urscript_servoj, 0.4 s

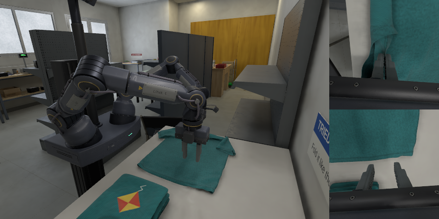R joints 0 56 27 65 -44 74 -56, 592 -101 922, 0 -1 -100, 100 0 0, 39. L joints 38 52 46 92 -61 63 -149, 510 264 837, 0 -6 -100, 0 -100 6, 2. Torso joints 503. Base. Camera 770 -631 1302, -44 83 -33, 89 46 -3
servoj([0.0013, 0.9760, 0.4688, 1.1423, -0.7594, 1.2974, -0.9748]) # right
rq_move(165) # right
servoj([0.6672, 0.9025, 0.7994, 1.6034, -1.0612, 1.0971, -2.5997]) # left
rq_move(249) # left
set_torso([0.503])
set_base([0.000, 0.000, 0.0000])

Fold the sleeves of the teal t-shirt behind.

servoj([0.6791, 0.8978, 0.8095, 1.5996, -1.0452, 1.1030, -2.6185]) # left
rq_move(255) # left
set_base([0.000, 0.000, 0.0003])
